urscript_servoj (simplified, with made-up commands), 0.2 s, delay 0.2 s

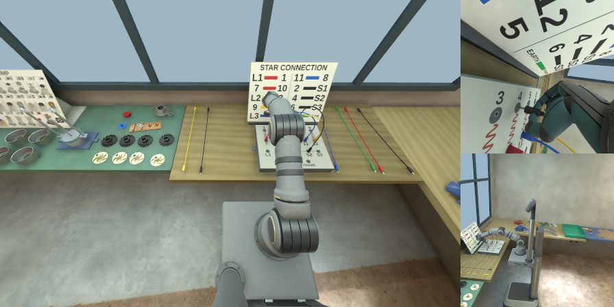R joints -1 58 -7 61 -52 73 57, 555 -183 69, -55 -42 -72, 61 -80 0, 3, tips 15 25 91, 16 43 93, 6 38 52. Torso joints 526. Base. Head 0 57. Camera 10 159 664, 54 0 -84, 0 -100 0
servoj([-0.0196, 1.0193, -0.1220, 1.0674, -0.9081, 1.2796, 0.9866])
rq_move(246)
set_thumb([0.015, 0.025, 0.091])
set_index([0.016, 0.043, 0.093])
set_middle([0.006, 0.038, 0.052])
set_torso([0.526])
set_base([0.000, 0.000, 0.0000])
set_head([-0.0017, 0.9995])

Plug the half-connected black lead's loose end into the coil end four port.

servoj([-0.0202, 1.0321, -0.1232, 1.0640, -0.9081, 1.2738, 0.9946])
rq_move(255)
set_thumb([0.015, 0.031, 0.088])
set_index([0.018, 0.033, 0.086])
set_base([0.000, 0.000, -0.0001])
set_head([-0.0035, 0.9992])
